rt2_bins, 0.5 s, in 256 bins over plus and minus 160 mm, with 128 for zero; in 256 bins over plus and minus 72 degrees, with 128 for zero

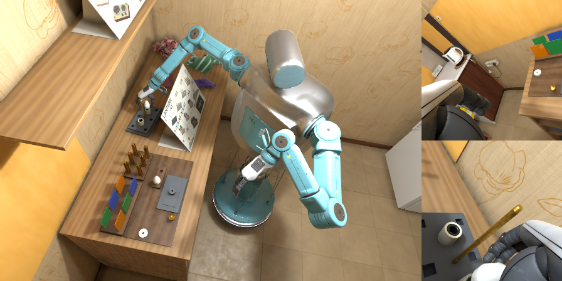R 359 -624 95, 0 0 -100, 92 -40 0, 39, tips 16 20 124, 24 74 125, 7 74 125. L 376 171 387, 0 0 -100, -100 0 0, 96, tips 15 12 123, 21 -106 124, 4 -106 125. Base. Camera 807 391 1271, -41 -41 -82, -77 63 7

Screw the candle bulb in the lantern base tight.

0 128 128 128 128 128 128 184 128 133 128 128 124 128 128 123 128 128 128 128 128 128 128 0 128 128 128 128 128 128 128 128 128 128 128 128
